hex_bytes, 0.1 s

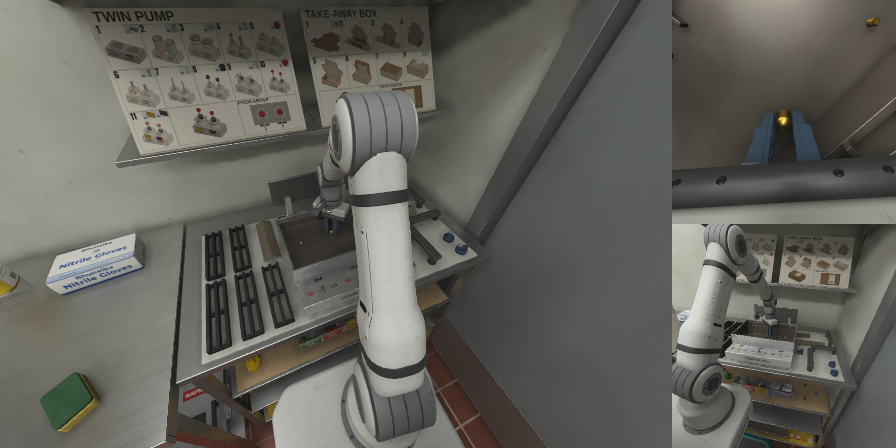R -16 581 587, 0 100 0, -92 0 39, 16. Base. Camera 1542, 0 68 73, 100 0 0

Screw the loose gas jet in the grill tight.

7FA8038017FE800AD9FFF800800800
